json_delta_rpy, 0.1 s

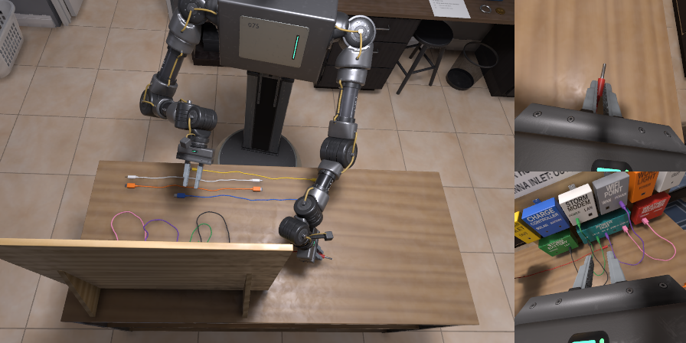R 576 -170 248, 82 0 -57, 0 -100 0, 26. L 671 296 64, 5 57 -82, 100 -9 0, 12. Base. Camera 1015 54 1261, -46 -2 -89, -18 98 7

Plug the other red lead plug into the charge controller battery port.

{"left": {"position": {"x": -0.2, "y": 0.2, "z": 0.4}, "grip": 0.00}, "base": {"forward": 0.0, "left": 0.0, "turn_left": 1.6}}
